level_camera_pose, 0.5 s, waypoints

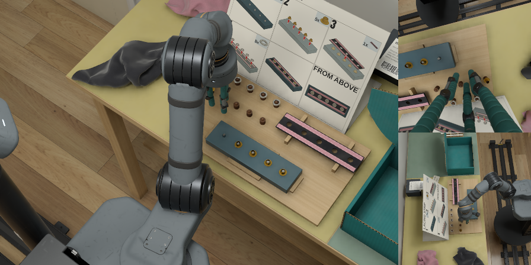R -66 1446 919, 1 100 -1, -99 1 13, 29. Camera 2362, -7 86 50, 100 8 0
R484862480501600499401501513029

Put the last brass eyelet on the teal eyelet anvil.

R477863497501600500401501513029
